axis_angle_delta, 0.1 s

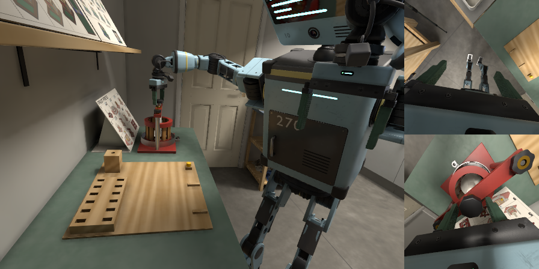R 212 -734 251, -1 0 -100, 89 45 -1, 63. L 402 159 384, 0 0 -100, 0 -100 0, 110. Base. Camera 852 258 494, -67 -66 -34, -72 69 8

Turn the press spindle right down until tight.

right position: 0.0 0.0 0.0; rotation: -0.09 0.02 1.00 2.2
left position: 0.0 0.0 0.0
base: 0.0 0.0 0.0
